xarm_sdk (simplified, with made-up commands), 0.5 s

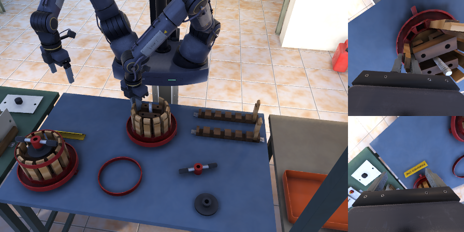R 343 -372 248, 0 0 -100, 56 83 0, 100. L 366 -82 114, 0 0 -100, 58 81 0, 19. Base. Camera 1242 119 931, -71 -3 -70, -5 100 0
right.set_servo_cartesian([342.5, -372.4, 247.8, -179.9, -0.3, 145.8])
right.set_gripper_position(776)
left.set_servo_cartesian([365.7, -82.2, 113.6, -179.9, 0.0, 144.5])
left.set_gripper_position(148)
base.move(0.0, 0.0, 0.0)

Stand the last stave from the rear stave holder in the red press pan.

right.set_servo_cartesian([342.4, -372.5, 247.8, -179.9, -0.3, 145.8])
left.set_servo_cartesian([367.4, -66.5, 189.8, -179.8, 0.1, 145.0])
base.move(0.0, 0.1, 0.0)
